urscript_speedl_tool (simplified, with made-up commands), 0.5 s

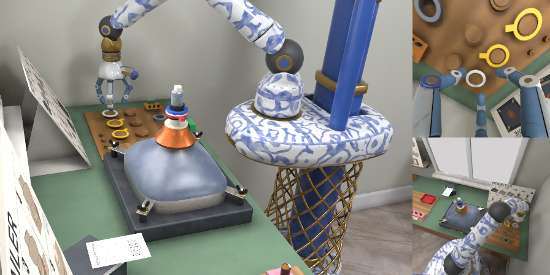R -264 647 1469, 1 100 0, -85 1 -53, 61, tips 0 -38 147, 33 19 147, -33 19 147. Base. Camera 711, 4 46 89, 100 -8 0

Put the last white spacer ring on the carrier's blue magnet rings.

speedl(in_tool([-0.044, -0.002, 0.051, 0.00, 0.00, 0.04]), a=5)
rq_move(147)
set_thumb([0.000, 0.000, 0.000])
set_index([0.000, 0.000, 0.000])
set_middle([0.000, 0.000, 0.000])
set_base([0.000, 0.000, 0.000])
